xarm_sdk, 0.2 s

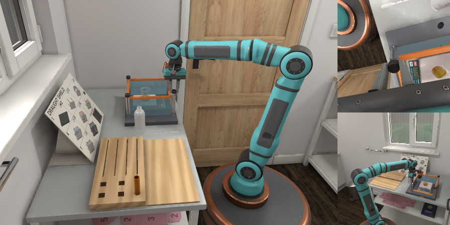R 526 -57 975, 0 0 -100, 90 43 0, 24. Base. Camera 154 1159 1572, 27 -82 -50, -95 -33 2
arm.set_servo_cartesian([526.1, -56.7, 974.7, -179.9, 0.0, 115.4])
arm.set_gripper_position(189)
base.move(0.0, 0.0, 0.0)

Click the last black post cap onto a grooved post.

arm.set_servo_cartesian([526.6, -55.9, 967.6, -179.9, 0.0, 115.4])
arm.set_gripper_position(3)
base.move(-0.2, 0.1, 0.0)
